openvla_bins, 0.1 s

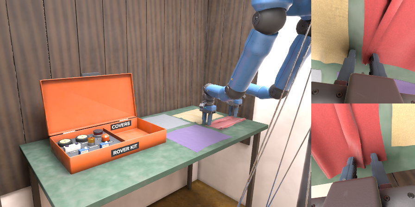R 559 83 1642, -2 97 26, -63 -21 74, 30. L 335 126 1487, -2 97 26, 63 21 -74, 30. Base. Camera 492, 1 -97 -24

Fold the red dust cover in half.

130 128 126 128 128 128 82 127 127 130 128 128 128 82 128 128 128
